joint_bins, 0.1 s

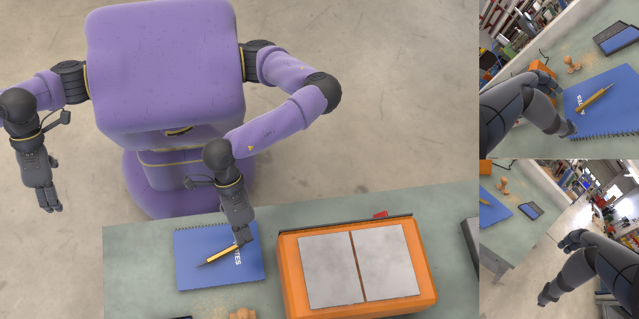R joints 145 49 -72 103 94 -108 54, 511 -251 218, 0 0 -100, 100 0 0, 83, tips 17 -11 104, 26 92 107, 7 92 107. L joints 148 24 -102 91 89 -91 83, 620 126 118, 0 0 -100, -94 -34 0, 60, tips 17 -2 106, 26 -78 107, 7 -78 107. Torso joints 125. Camera 1004 91 1290, -42 5 -90, 13 99 0

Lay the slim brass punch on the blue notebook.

128 128 128 128 128 128 128 255 128 128 128 128 128 128 128 128 128 132 131 131 131 131 124 127 187 128 128 128 128 128 128 128 128 128 128
